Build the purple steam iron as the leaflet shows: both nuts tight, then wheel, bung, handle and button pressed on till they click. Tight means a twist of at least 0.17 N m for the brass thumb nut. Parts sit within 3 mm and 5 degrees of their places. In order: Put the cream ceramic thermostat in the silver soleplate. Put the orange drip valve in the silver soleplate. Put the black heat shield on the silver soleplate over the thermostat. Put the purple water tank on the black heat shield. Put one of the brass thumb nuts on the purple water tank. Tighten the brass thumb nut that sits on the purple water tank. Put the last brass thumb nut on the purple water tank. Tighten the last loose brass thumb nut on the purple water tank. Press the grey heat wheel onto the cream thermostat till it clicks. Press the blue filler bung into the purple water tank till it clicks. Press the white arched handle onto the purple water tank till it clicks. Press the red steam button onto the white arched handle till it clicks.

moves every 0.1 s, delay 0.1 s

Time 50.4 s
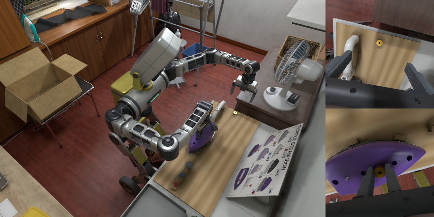C548 R548746423500600500420500441023e503690367 L614728477500600500581500441110e573692532

R500501500500558500500
R500501500500558500500
R500501500500558500500
R500501500500558500500
R500501500500558500500
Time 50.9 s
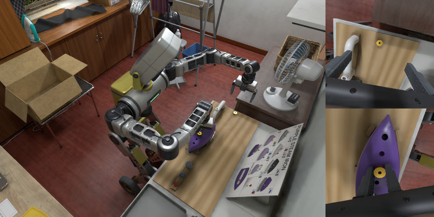C548 R548746423500600500409500542023e503689366 L614728477500600500581500441110e573692532

R500501500500558500500
R500501500500558500500e499493500
R500501500500558500500
R500501500500558500500
R500501500500558500500
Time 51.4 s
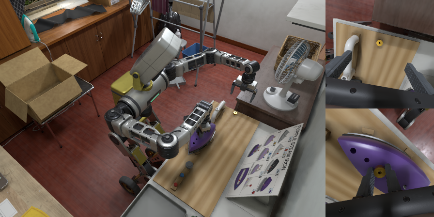C548 R548746423500600500492500600023e502686367 L614728477500600500581500441110e573692532

R500501500500558500500
R500501500500558500500
R500501500500558500500
R500501500500558500500
R501501500500558500500
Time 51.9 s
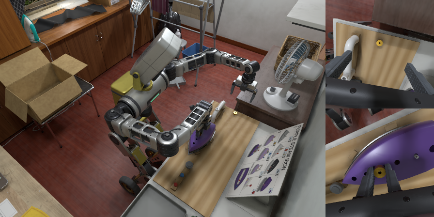C548 R548746423500600500584500555023e502684367 L615728477500600500581500441110e573692532

R501501500500557500500
R501502500500557500500
R500502500500554500500
R500501500500535500500
hold
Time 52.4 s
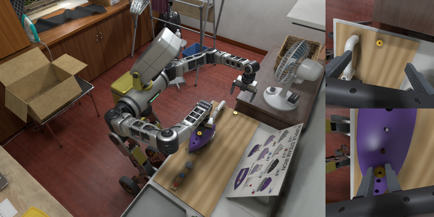C548 R548746423500600500594500466023e502681368 L615728477500600500581500441110e573692532

hold
hold
R500502500500488500515
R500502500500475500509
R500501500500460500500
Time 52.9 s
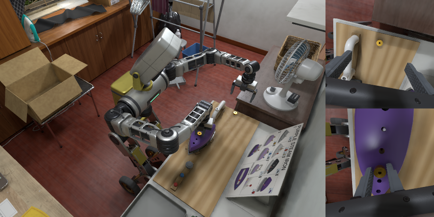C548 R548747423500600500598500481032e502682368 L615728477500600500581500441110e573692532

R500499500500449500500
R500499500500444500500
R500500500500444500500
R500500500500444500500
R500500500500444500500
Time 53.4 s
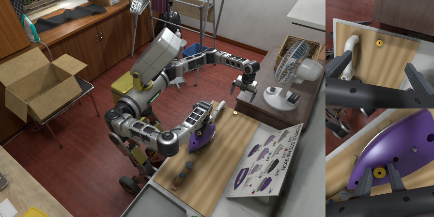C548 R548746423500600500570500571032e503685367 L615728477500600500581500441110e573692532

R499500500500443500500
R500500500500443500500
R500500500500444500500
R500500499500444500500
R500501499500443500500
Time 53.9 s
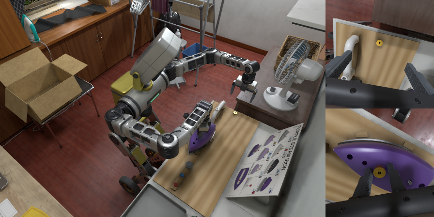C548 R548746423500600500464500593032e503688367 L615728477500600500581500441110e573692532

R500500500500443500500
R500500500500444500500
R500500500500444500500
R500500499500444500500
R500500500500444500500
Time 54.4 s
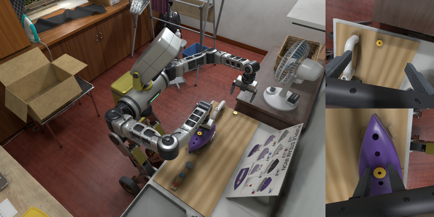C548 R548746423500600500403500526032e503690366 L615728477500600500581500441110e573692532

R501500500500444500500
R501500500500443500500
R501500500500443500500
R500500500500444500500
R500500500500444501500
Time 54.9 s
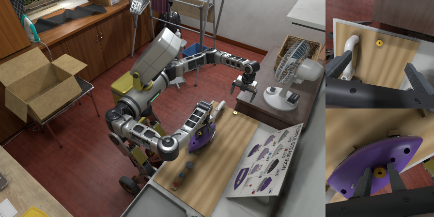C548 R548746423500600500428500430032e503692366 L615728477500600500581500441110e573692532

R500500500500443501500
R500500501500443500500
R500500501500444500500
R500500500500444500500
R500500500500447500500
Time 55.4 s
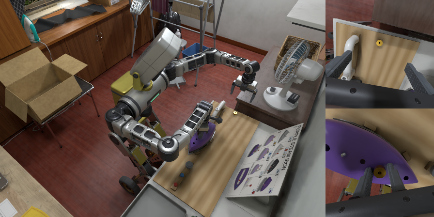C548 R548746423500600500524500403032e503693367 L615728477500600500581500441110e573692532

R500500500500466500500
hold
hold
hold
R500500500500512500484
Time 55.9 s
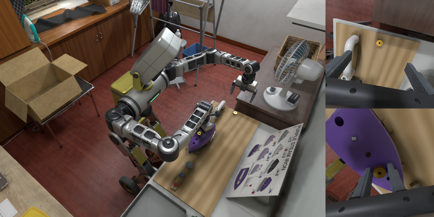C548 R548746423500600500552500414032e503693367 L615728477500600500581500441110e573692532

R500500500500525500500e499496499
R500500500500539500500
R500500499500550500500
R500500499500556500500
R500500499500557500490
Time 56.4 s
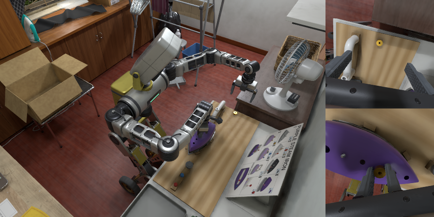C548 R548746423500600500480500402023e503692366 L615728477500600500581500441110e573692532

R499500500500557500500
R499500500500556500500
R499500500500556500500
R499500500500556500500
R499500500500557500500
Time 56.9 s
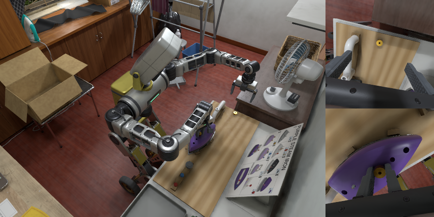C548 R548747423500600500405500467023e503691366 L615728477500600500581500441110e573692532

R499500500500557500500
R499500500500557500500e500494501
R499500500500556500500
R499500501500556500500
R499500501500557500500
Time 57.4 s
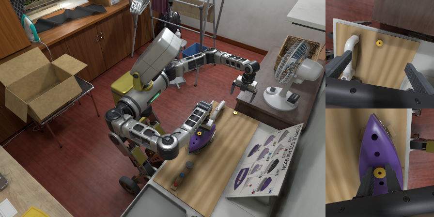C548 R548747423500600500424500565023e502688366 L615728477500600500581500441110e573692532

R500500501500557500500
R500500501500556500500
R500501501500556500500
R500501501500557500500
R500501501500557500500
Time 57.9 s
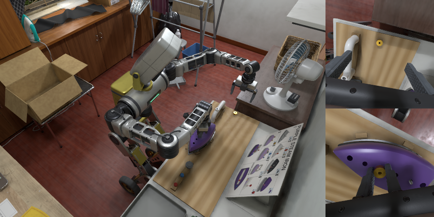C548 R548747423500600500528500596023e503687367 L614728477500600500581500441110e573692532

R500501501500556500500e500492502
R500501501500556500500
R500501501500556500500
R501501500500557500500
R501501500500557500500
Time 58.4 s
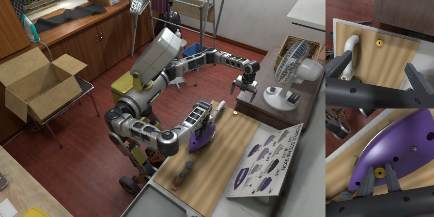C548 R548747423500600500594500534023e503683368 L614728477500600500581500441110e573692532

R501501500500556500500
R501501500500552500500
R500501500500534500500
hold
hold
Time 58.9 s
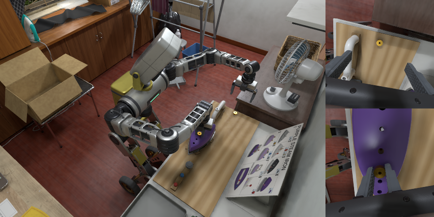C548 R548747423500600500593500464023e502681368 L614728477500600500581500441110e573692532

R500501500500500500500
hold
R500501500500498500515
R500501500500488500509
R500500500500475500500
R500499500500461500500
R500500500500450500500
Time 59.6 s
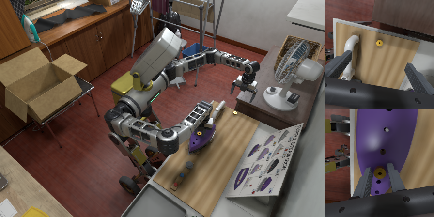C548 R548747423500600500599500488032e503682368 L615728477500600500581500441110e573692532

R500500500500445500500
R499500500500444500500
R499500500500443500500
R500500500501443500500
R500500500500444500500
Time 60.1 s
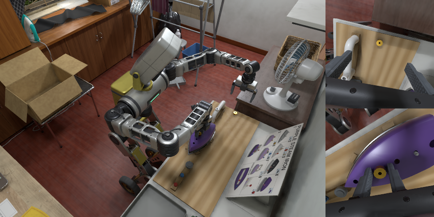C548 R548747423500600500562500578032e503686367 L615728477500600500581500441110e573692532

R500500499500444500500
R500500500500443500500
R500500499500443500500
R500500499500444500500
R500500500500444500500
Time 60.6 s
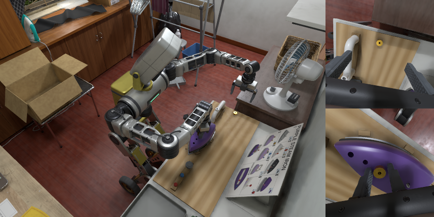C548 R548747423500600500464500593032e503688367 L615728477500600500581500441110e573692532

R500500500500444500500
R500500500500443500500
R500500499500443500500
R500500499500444500500
R501500500500444500500
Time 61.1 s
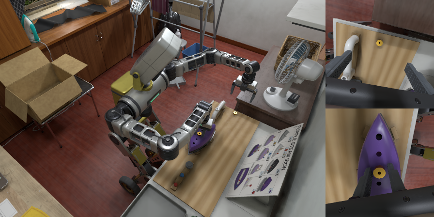C548 R548747423500600500401500516032e503690366 L615728477500600500581500441110e573692532

R501500500500444500500
R501500500500443500500
R500500500500443500500
R500500500500444501500
R500501500500444501500
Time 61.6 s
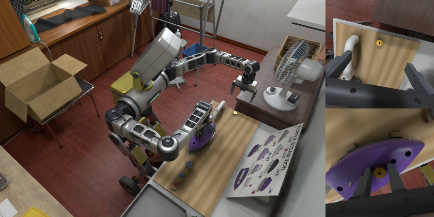C548 R548747423500600500436500423032e503692366 L615728477500600500581500441110e573692532

R500501501500444500500
R500500501500443500500
R500499500500443500500
R501500500500447500500
R500500500500467500500
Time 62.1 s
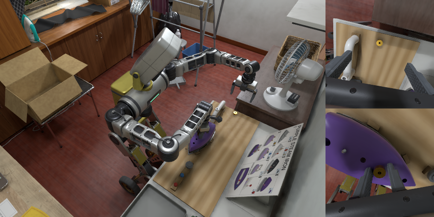C548 R548747423500600500542500409032e503693366 L615728477500600500581500441110e573692532

R500500501500488500500
hold
hold
R500500500500512500484
R500499500500525500500
